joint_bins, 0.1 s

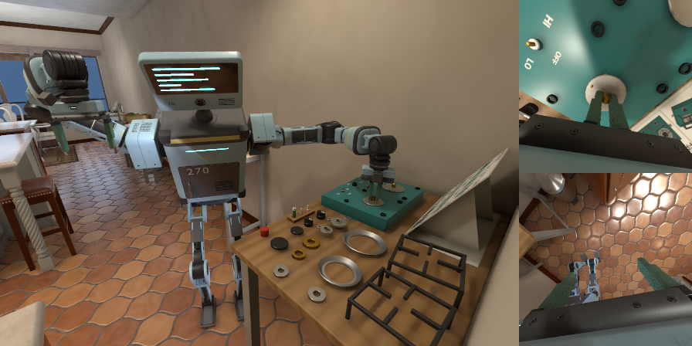R joints 8 123 57 107 -49 107 -134, 375 -324 1196, 0 0 -100, 0 -100 0, 110. L joints 65 92 -34 89 92 -91 -39, 400 625 924, 0 -1 -100, 60 80 0, 14. Torso joints 382. Base. Camera 1112 23 1343, -92 19 -35, 21 98 -2

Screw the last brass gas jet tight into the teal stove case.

128 128 128 128 128 128 128 255 127 128 129 128 128 128 85 0 128 128 128 128
